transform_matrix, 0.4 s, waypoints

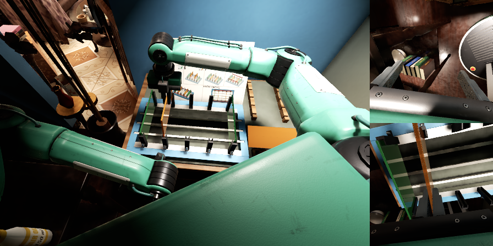R 561 -147 207, -6 4 -100, -48 -88 0, 6. L 298 65 90, 16 46 -87, -66 -61 -44, 110. Base. Head -24 56. Camera 122 -30 712, 52 -23 -83, -40 -92 0
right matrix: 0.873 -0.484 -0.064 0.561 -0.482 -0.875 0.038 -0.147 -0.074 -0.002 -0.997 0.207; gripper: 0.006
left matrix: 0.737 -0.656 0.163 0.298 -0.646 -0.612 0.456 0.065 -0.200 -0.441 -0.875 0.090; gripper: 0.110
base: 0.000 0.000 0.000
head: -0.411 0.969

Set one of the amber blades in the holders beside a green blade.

right matrix: 0.875 -0.484 -0.018 0.554 -0.484 -0.875 0.011 -0.143 -0.021 -0.001 -1.000 0.172; gripper: 0.000
left matrix: 0.736 -0.657 0.162 0.298 -0.646 -0.611 0.457 0.065 -0.201 -0.441 -0.875 0.090
head: -0.412 0.968
